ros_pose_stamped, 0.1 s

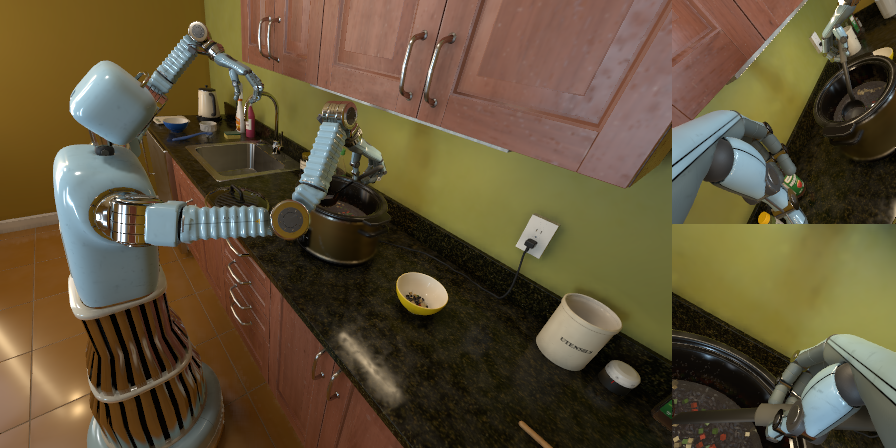R 670 -225 292, -12 14 -98, 99 -8 -13, 12, tips 17 74 126, 25 106 127, 7 99 126, -11 97 122, -27 100 105. L 530 311 419, 0 0 -100, -71 71 0, 46, tips 16 -58 127, 25 -120 127, 6 -121 127, -11 -121 123, -27 -124 106. Camera 25 -849 652, 58 63 -52, 78 -61 13
right_pose: {position: {x: 0.6697, y: -0.2248, z: 0.2923}, orientation: {x: -0.736, y: -0.670, z: -0.002, w: 0.091}}
right_gripper: {position: 0.0117}
right_thumb: {thumb_x: 0.0166, thumb_y: 0.0741, thumb_z: 0.1259}
right_index: {index_x: 0.0249, index_y: 0.1056, index_z: 0.1271}
right_middle: {middle_x: 0.0070, middle_y: 0.0990, middle_z: 0.1258}
right_ring: {ring_x: -0.0115, ring_y: 0.0967, ring_z: 0.1223}
right_little: {little_x: -0.0269, little_y: 0.1000, little_z: 0.1054}
left_pose: {position: {x: 0.5296, y: 0.3113, z: 0.4190}, orientation: {x: 0.383, y: -0.924, z: 0.000, w: 0.001}}
left_gripper: {position: 0.0456}
left_thumb: {thumb_x: 0.0164, thumb_y: -0.0582, thumb_z: 0.1274}
left_index: {index_x: 0.0245, index_y: -0.1200, index_z: 0.1273}
left_middle: {middle_x: 0.0060, middle_y: -0.1206, middle_z: 0.1271}
left_ring: {ring_x: -0.0113, ring_y: -0.1211, ring_z: 0.1226}
left_little: {little_x: -0.0274, little_y: -0.1238, little_z: 0.1064}

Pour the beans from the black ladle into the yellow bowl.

right_pose: {position: {x: 0.6698, y: -0.2245, z: 0.2928}, orientation: {x: -0.736, y: -0.670, z: -0.003, w: 0.092}}
right_gripper: {position: 0.0000}
right_thumb: {thumb_x: 0.0193, thumb_y: 0.0866, thumb_z: 0.1216}
right_index: {index_x: 0.0229, index_y: 0.0907, index_z: 0.1231}
right_middle: {middle_x: 0.0070, middle_y: 0.0979, middle_z: 0.1252}
right_ring: {ring_x: -0.0114, ring_y: 0.0968, ring_z: 0.1222}
right_little: {little_x: -0.0270, little_y: 0.0999, little_z: 0.1054}
left_pose: {position: {x: 0.5296, y: 0.3114, z: 0.4190}, orientation: {x: 0.383, y: -0.924, z: -0.001, w: 0.001}}
left_thumb: {thumb_x: 0.0165, thumb_y: -0.0580, thumb_z: 0.1272}
left_index: {index_x: 0.0245, index_y: -0.1201, index_z: 0.1273}
left_middle: {middle_x: 0.0060, middle_y: -0.1208, middle_z: 0.1271}
left_ring: {ring_x: -0.0113, ring_y: -0.1213, ring_z: 0.1227}
left_little: {little_x: -0.0273, little_y: -0.1240, little_z: 0.1063}
